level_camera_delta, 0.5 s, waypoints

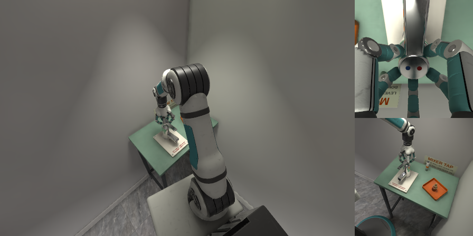R -88 689 601, 4 100 -4, -98 5 18, 45, tips 0 -37 145, 35 -11 146, 16 24 145, -16 19 145, -27 -9 146. Base. Head -26 47. Camera 887, 0 74 68, 100 0 0

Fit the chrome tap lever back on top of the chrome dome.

R501468498500500500542t500485501i513495500m513518501r487521501l479494500 B500500500
